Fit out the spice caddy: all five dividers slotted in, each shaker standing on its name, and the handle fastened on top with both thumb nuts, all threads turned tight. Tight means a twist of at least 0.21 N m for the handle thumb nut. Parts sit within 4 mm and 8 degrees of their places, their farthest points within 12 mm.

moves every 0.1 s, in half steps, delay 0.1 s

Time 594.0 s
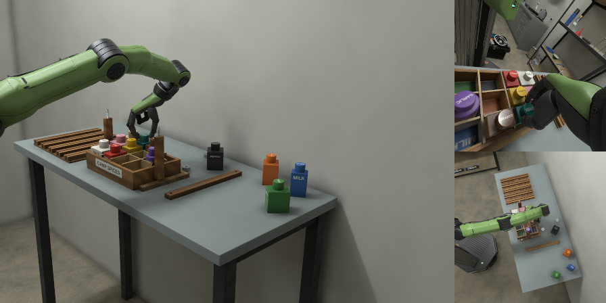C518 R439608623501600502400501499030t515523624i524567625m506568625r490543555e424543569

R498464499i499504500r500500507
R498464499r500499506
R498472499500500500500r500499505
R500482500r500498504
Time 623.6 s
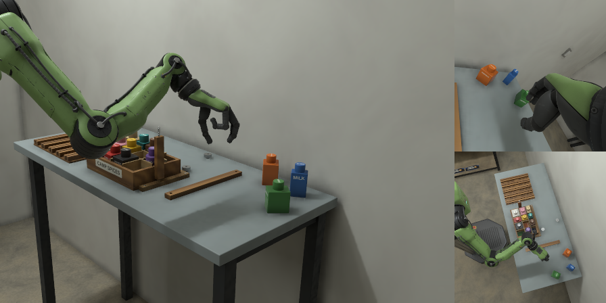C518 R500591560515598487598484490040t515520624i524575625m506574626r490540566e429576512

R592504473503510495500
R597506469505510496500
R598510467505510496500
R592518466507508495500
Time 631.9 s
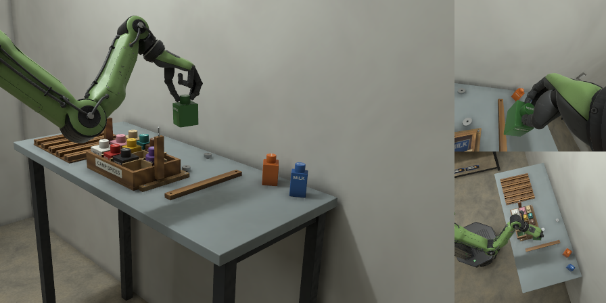C518 R474568585518598504597482518024t515526624i524564625m507565625r490543556e418573527

R470488512502494501500
R450484517502490501500
R434480522503486502500
R417486523503482502500
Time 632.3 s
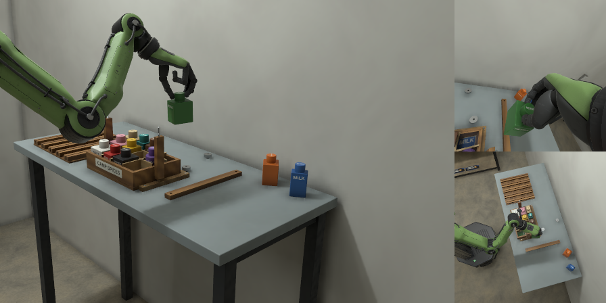C518 R468566587517598505596482522024t515526624i524564625m507565625r490543556e417574529

R405496523505478503500
R403520515502476504500
R412544504501478503500
R430566485496482502500
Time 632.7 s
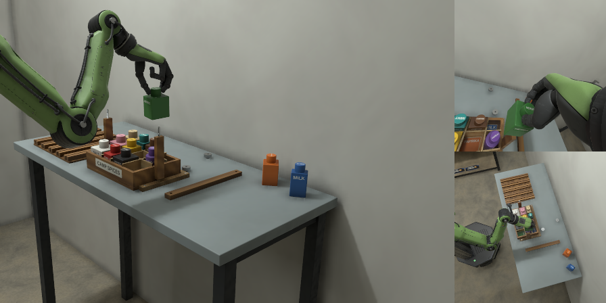C518 R450566591514598510592483535024t515526624i524564625m507565625r490543556e409580532

R452576472493488500500
R473572468493492500500
R486562476494496499500
R495550488497498501500
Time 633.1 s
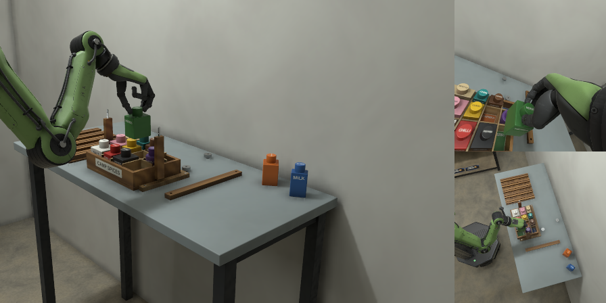C518 R440580586513599508588485544024t515526624i524564625m507565625r490543556e399589521

R500538496
R500520500
hold
hold
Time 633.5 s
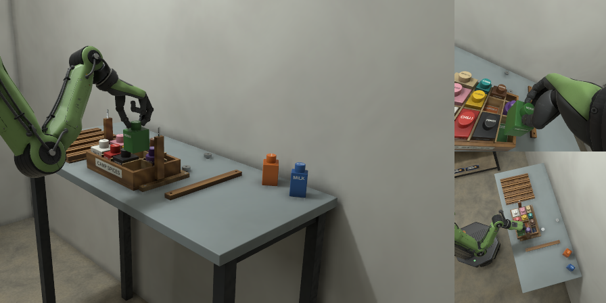C518 R439589584513599507588486545024t515526624i524564625m507565625r490543556e396591515

hold
hold
R500500500
R500508500t502511497i499496499m499494498e500510500
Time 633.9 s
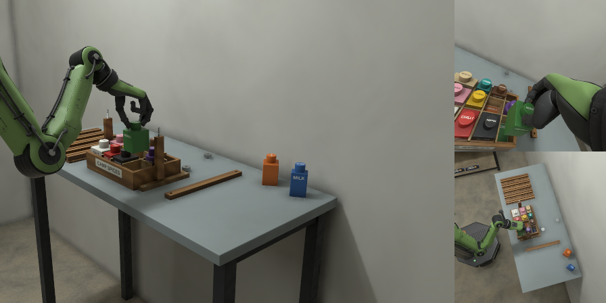C518 R439589584513599507588486545024t515526624i524564625m507565625r490543556e396591515

R500524500e500526500
R500540500e500540500
R500552500e496546495
R499554502e496548495
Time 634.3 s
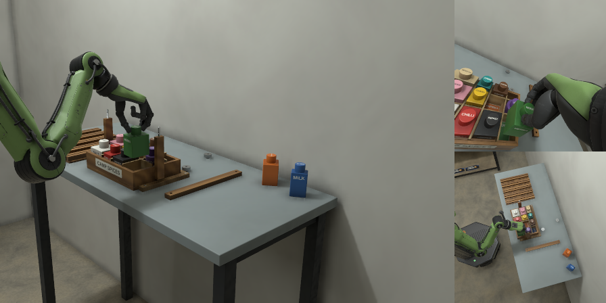C518 R439593584513599507588486545023t516526624i524564625m506565625r490543556e396596514

R497550501e497548498
R497548501e498548499
R497546501e500546500
R500546500e500546500
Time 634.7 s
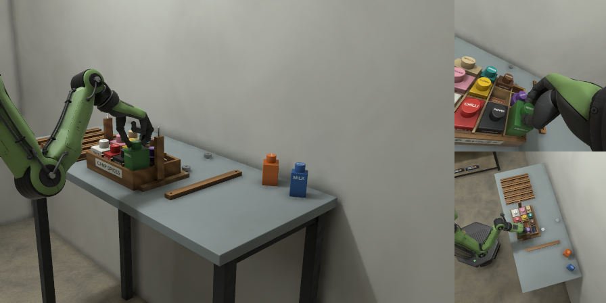C518 R439604584512599507588486546023t516526624i524564625m506565625r490543556e395606514

R500538500e502544504
R500526500t500511497e507536508
hold
hold
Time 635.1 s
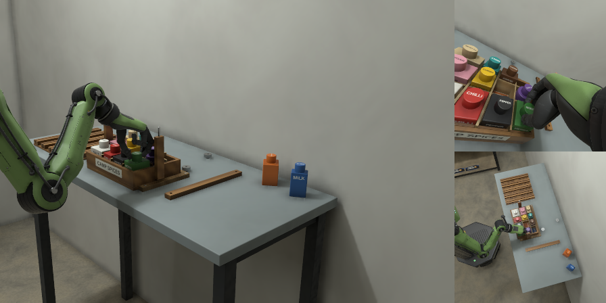C518 R439612584513599507588486545023t516526624i524564625m506565625r490543556e396615514

hold
hold
hold
Rt500507498i500497499m500496499
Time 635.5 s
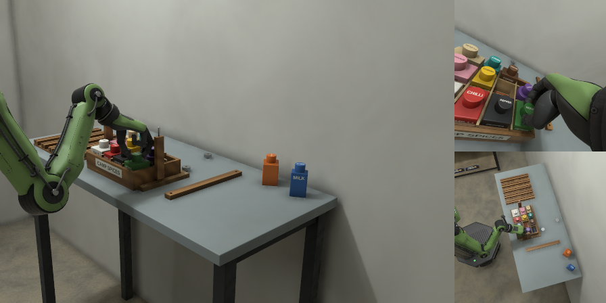C518 R439612584513599507588486545023t516526624i524564625m506565625r490543556e396615515

R499498502t500502500i500499500m500499500
R497496501t500499500i500501500m500501500
R497494501t500498500i500503500m500503500
R500490500t500497500i500504500m500504500
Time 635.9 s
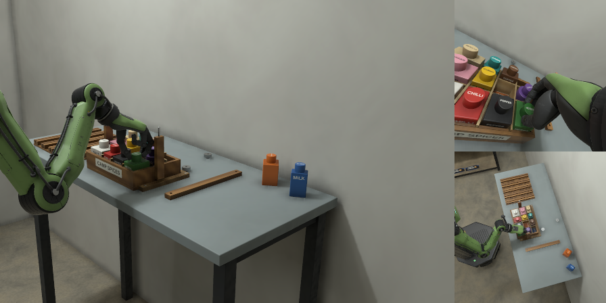C518 R439612584513599507588486545026t515525624i524565625m506566625r490543556e396615515

R500486500t500495500i500507500m500506500r500500501
R500476500498500499500t500496500i500506500r500498505
R500468500t500498500r500497506
R500464500498500499500r500498507
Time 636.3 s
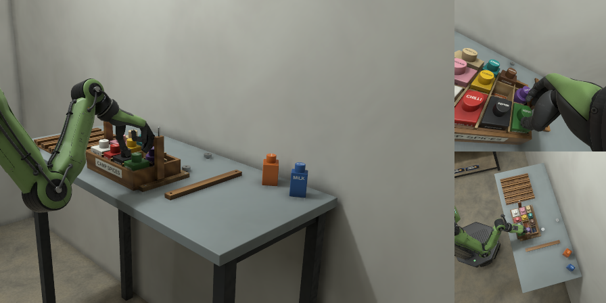C518 R439608584513599506588485545037t515520624i524572625m506572625r490542559e397615517

R500464500r500499505
R500472500m501501500
R500482500500502500500r500500502
hold
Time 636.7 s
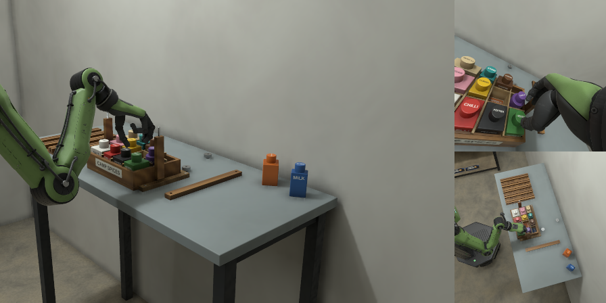C518 R439602584514599506588485545038t515520624i524573625m506573625r490540565e401612522

hold
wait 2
R499484497502500497500
R500466496503502495500i500501500
R504450489509506489500
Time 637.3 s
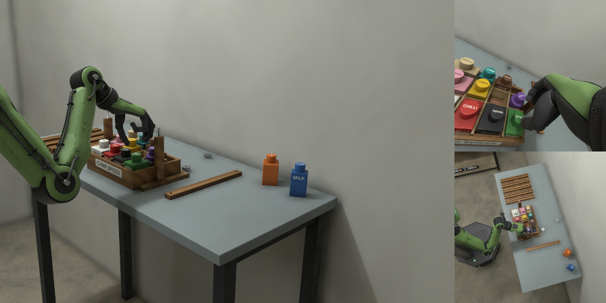C518 R439600584515599506588484545038t515520624i524573625m507573625r490540566e401612522

R512442479514510485500
R533442468516520484500
R556446463515528486500t500499500m500501500
R576460465512534491500
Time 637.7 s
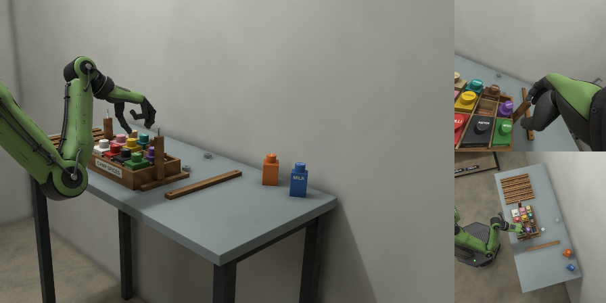C518 R442589580524596513589473536038t515520624i524573625m507573625r490540566e408607520

R588474468508538498500i499501500
R594484469505540503500
R595490468504538505500
R587496470504534505500
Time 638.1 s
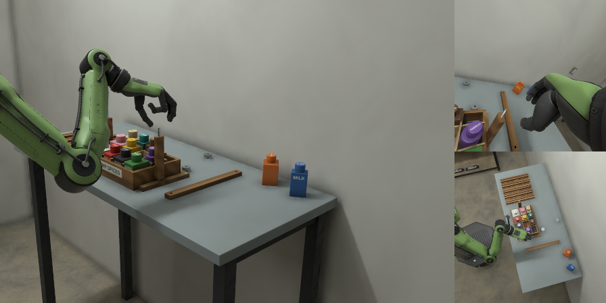C518 R460583574530595512595469510040t515520624i523574625m507574625r490540566e418598514

R576498473505530503500
R560498477503522502500
R541498482502516501500
R519498491
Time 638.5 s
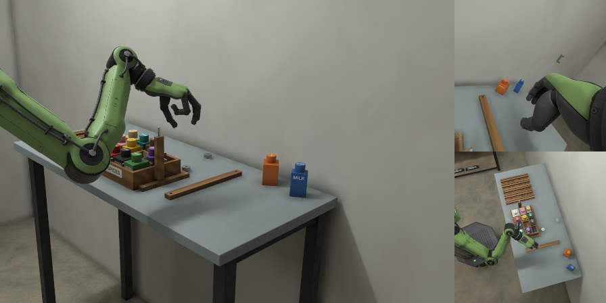C518 R476582568529595509595472489040t515520624i523574625m507574625r490540566e424592513

R506500497
R500500500500500500500
hold
B500500499
B500500490
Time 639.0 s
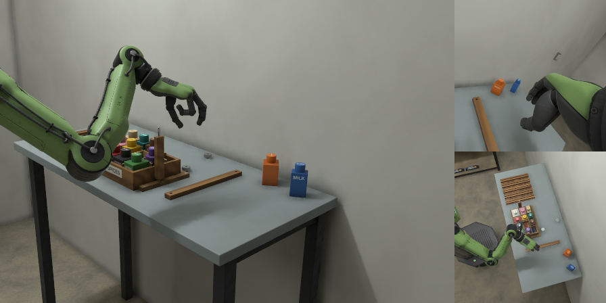C518 R478582567529595508595473485040t515520624i523574625m507574625r490540566e424591512

B500500474
R499500497 B500500455
R500500496 B500500441
R500500496 B500500434
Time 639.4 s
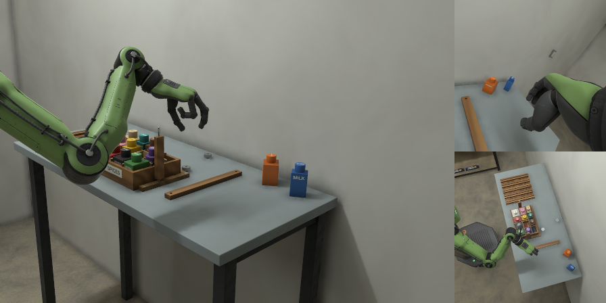C518 R481582557529595506594473479040t515520624i523574625m507574625r490540566e424591505

R499500497500500500500 B500500434
B499500442
R499500502 B499500454
B499500472
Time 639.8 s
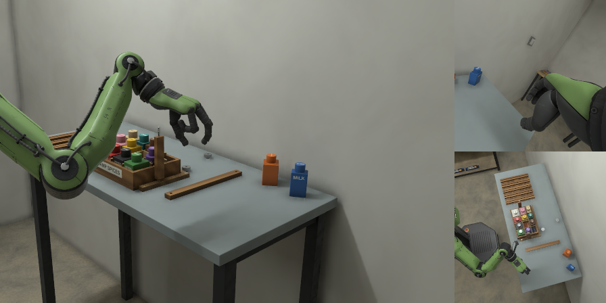C518 R484582524530595500588473462040t515520624i523574625m507574625r490540566e418591485

B502500489
R501500505 B512500500
R501500505 B527500503
B542500506
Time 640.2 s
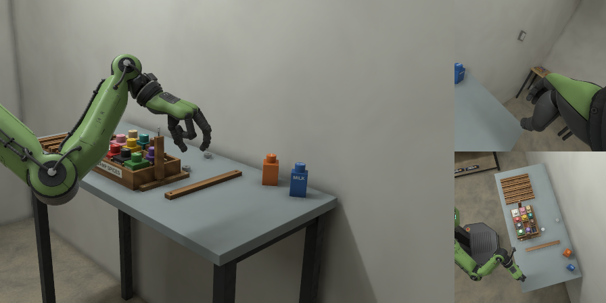C518 R485582515530595499586473457040t515520624i523574625m507574625r490540566e417591480

B553501509
B559501509
B559501507
B553501505
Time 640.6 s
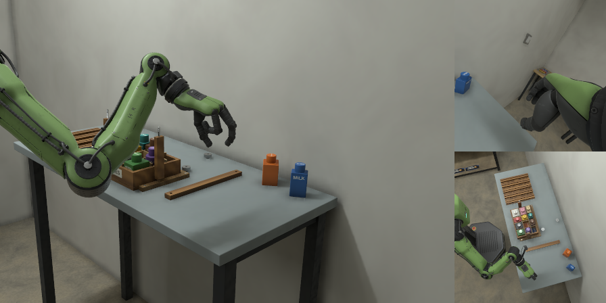C518 R501582529530595499586473458040t515520624i523574625m507574625r490540566e433591492

B541501505
B526501504
B510501505
B501501513
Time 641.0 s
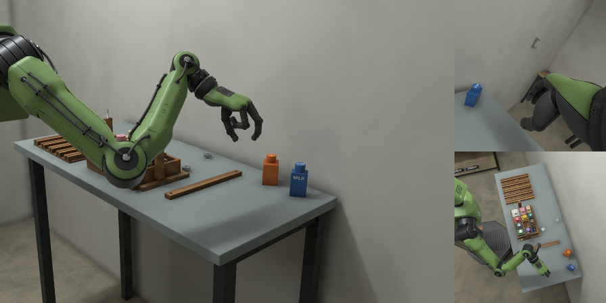C518 R515583542529596499587473458040t515520624i523574625m507574625r490540566e447591505

B498501528
R499498502 B500501545
R502502508500500500500 B500501558
B500501566
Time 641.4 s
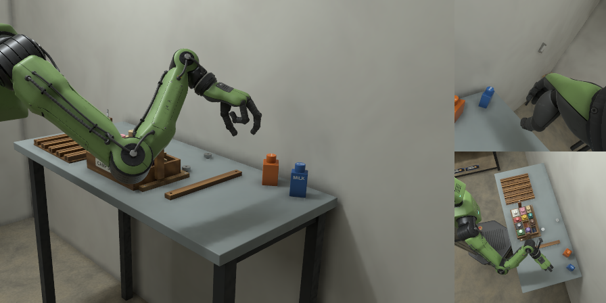C518 R514582554530595502590473465040t515520624i523574625m507574625r490540566e450591513

B500501567
B501501561
B500501549
B500501533
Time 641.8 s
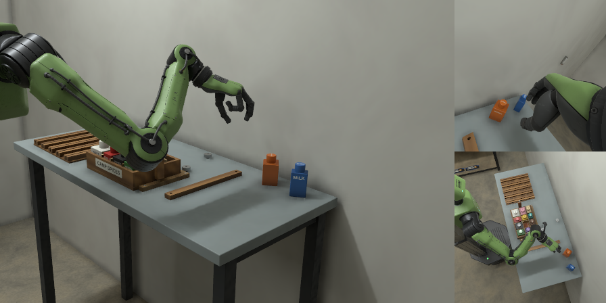C518 R510582587529595508595473482040t515520624i523574625m507574625r490540566e455591534

hold
R500498496
hold
hold
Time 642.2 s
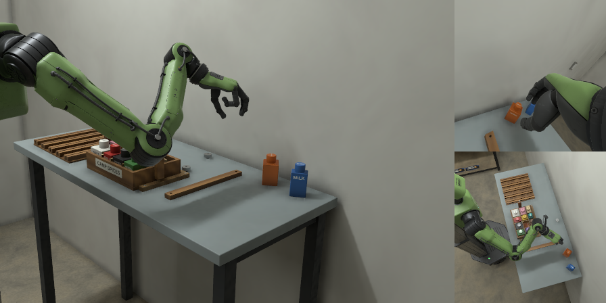C518 R508582597528595509595473488040t515520624i523574625m507574625r490540566e456591540

hold
hold
hold
hold
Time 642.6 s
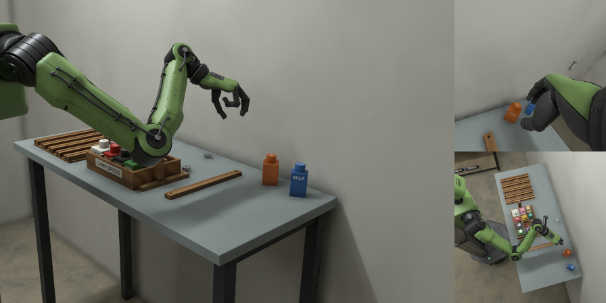C518 R508582596528595509595473488040t515520624i523574625m507574625r490540566e456591540

R512502495502504501500 B500500500
R528502491501510503500
R546504485502516504500
R560506480505522507500
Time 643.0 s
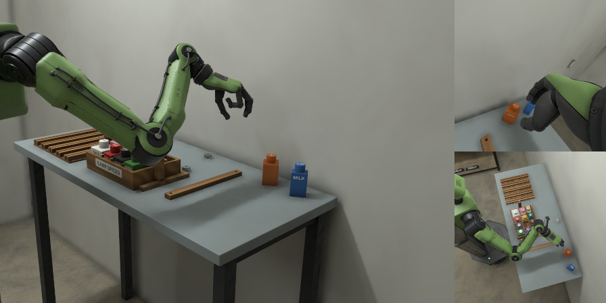C518 R512583595528596508595474483040t515520624i523574625m507574625r490540566e456590540

R577510471507528508500
R590512465508532510500
R596514459511532509500
R595516456511532509500
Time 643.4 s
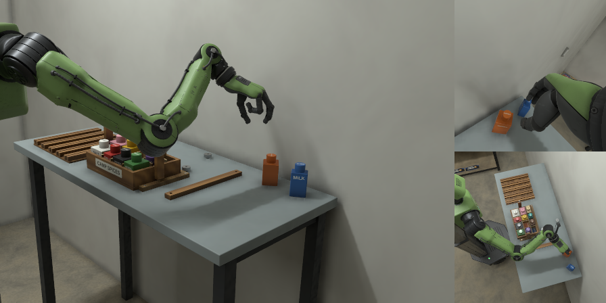C518 R528585589523597508591482463040t515520624i523574625m507574625r490540566e460585542

R590520453511530509500
R584522452514528508500
R577528455515528506500
R568536454515524506500
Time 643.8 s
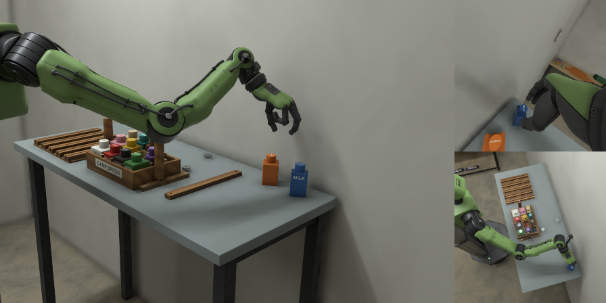C518 R546589580518598513582492444040t515520624i523574625m507574625r490540566e464577545

R554544462511520504500
R538548471508514502500
R521546484504508500500
R508536493
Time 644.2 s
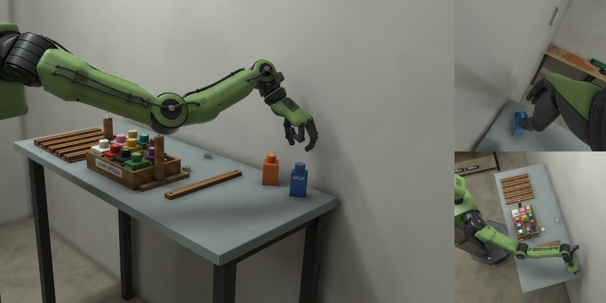C518 R556598573516597518575500433040t515520624i523574625m507574625r490540566e466572547

R501520498
R498508499
hold
hold
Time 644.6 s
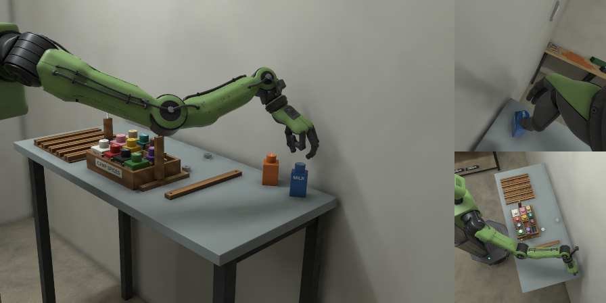C518 R557602573516597518574500433040t515520624i523574625m507574625r490540566e465573547

hold
R500514500
R500530500
R499540502
R499540502
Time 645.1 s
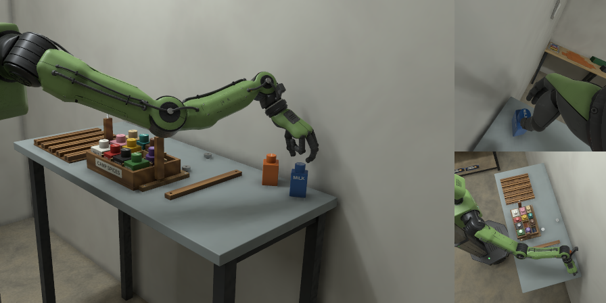C518 R557606573517597518574500433040t515520624i523574625m507574625r490540566e465574547

R500534500
R500524500
R498514499
hold
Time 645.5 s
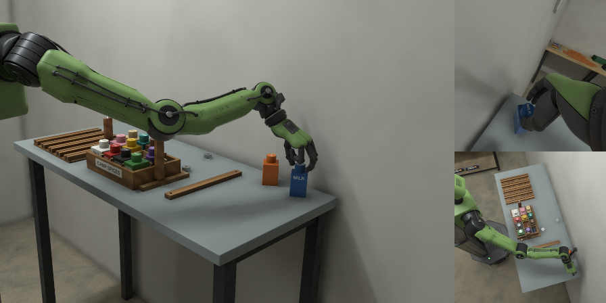C518 R557613573516597518574500433040t515520624i523574625m507574625r490540566e464577547

hold
Rt500504500i500496500m500495500
R500498500t500505500i500495500
Rm500495500
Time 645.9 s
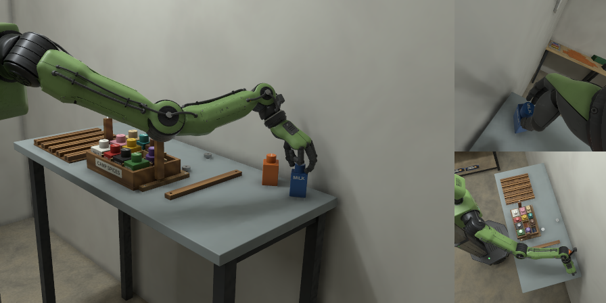C518 R557613573517597518574500433036t515521624i523573625m507572626r490540566e464577547

Rt500504500i500495500m500494500
Rt500503500i500495500m500495500
Rt500504500i500495500m500494500
Rt500499500i500495500m500499500
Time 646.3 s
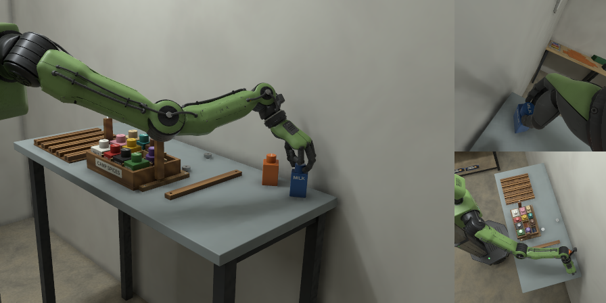C518 R557613573517597518574500433026t515525624i523566625m507566626r490540566e464577547

Rt500501500i500499500m500498499
Rt500506499i500498500m499497499
Rt501511498i500497499m499495498r500500497
Rt500509498i500497499m500496499
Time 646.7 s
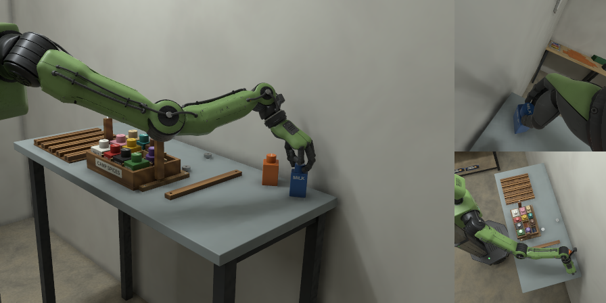C518 R557613573517597518574500433025t515525625i523565626m506565626r490540566e464577547

Rt500510498i500495499m500495499r500500497
Rr500500497
Ri499495499m500494498r500500497
Rt501510498
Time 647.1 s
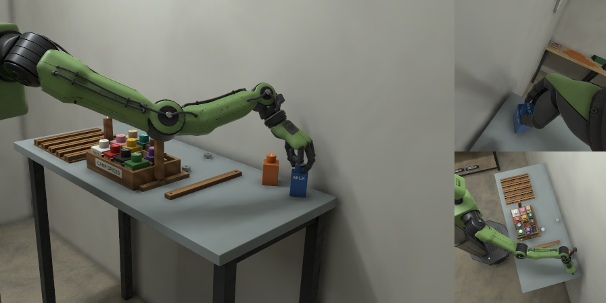C518 R557613573517597518574500433024t515526624i524564626m506564626r490540562e464577547

R500498500r500500497
R500484500
R500468500t501511497r500501497
R498456503500496493500i499495498
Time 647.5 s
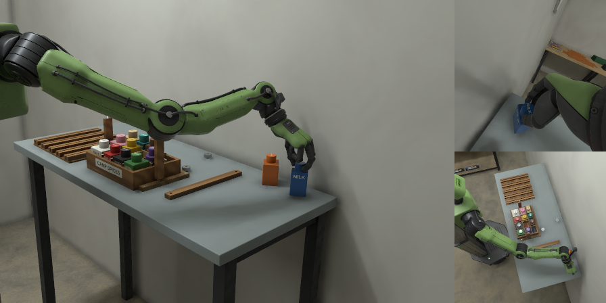C518 R557611573517597518574500433024t515526624i524564626m507564626r490540558e464577547

R496456507496492486500
R495472509494486478500t501512497i499494498r500501499
R494488510493480473500
R494502510492476470500r500502499
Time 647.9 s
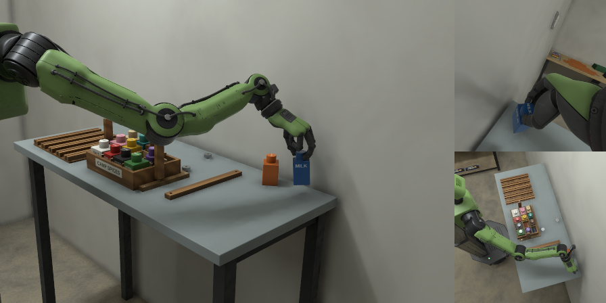C518 R556604574526595516578489438023t515526624i524564625m507564626r490542556e463578543

R493504508494474471500
R492508507496474472500
R489508503496472472500
R487510502496470475500
